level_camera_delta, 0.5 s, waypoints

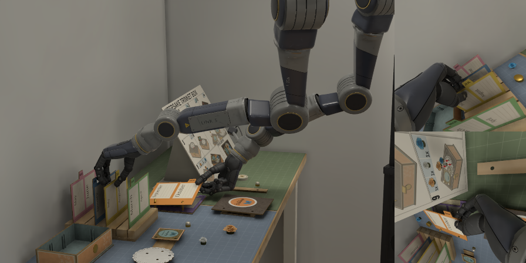R -7 627 1872, -89 19 -41, 7 96 28, 0, tips 15 40 124, 23 53 125, 5 51 125, -10 43 56, -22 41 51. L -237 541 1664, -28 96 9, 91 30 -28, 13, tips 15 -33 124, 21 -61 125, 4 -61 125, -13 -61 122, -28 -63 109. Base. Camera 678, -1 24 97, 100 2 0

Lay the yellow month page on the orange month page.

R500516499511500477501t499518493i499493498m500492496r500500500l500500500 L500501500500500500488t500493500i500508500m500508500r500510500l501511500 B500500500
